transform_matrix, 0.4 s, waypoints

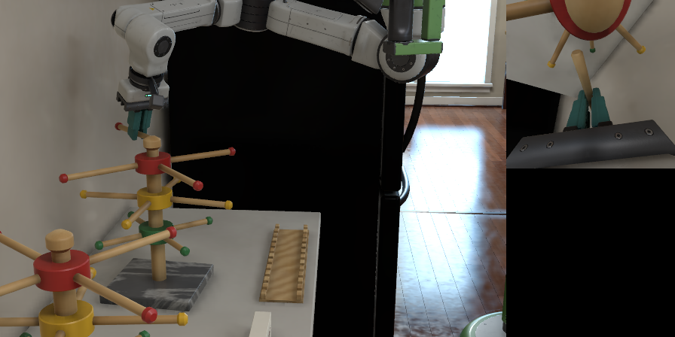R 910 -90 317, 14 -37 -92, 93 36 0, 11. Base. Camera 1017 1441 671, -22 -93 -28, -97 23 -1
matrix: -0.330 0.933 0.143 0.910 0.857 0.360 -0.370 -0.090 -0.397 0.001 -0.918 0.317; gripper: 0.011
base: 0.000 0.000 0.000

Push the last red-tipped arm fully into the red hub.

matrix: -0.306 0.942 0.140 0.930 0.859 0.336 -0.385 -0.093 -0.410 0.002 -0.912 0.282; gripper: 0.000
